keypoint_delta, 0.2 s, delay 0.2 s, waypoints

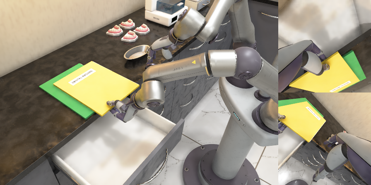R 97 558 800, 12 99 4, -78 7 62, 106, tips 16 -12 136, 28 115 137, 5 116 138, -18 116 134. L -113 663 663, -77 20 60, -15 -98 13, 3, tips 17 -39 136, 23 -58 138, 6 -59 138, -13 -59 134. Camera 1592, 0 66 75, 100 0 0

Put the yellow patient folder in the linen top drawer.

R500500500500500500500500500t500500500i500500500 L518467482500505499499496500t505460480i498525488m500511494r501507497
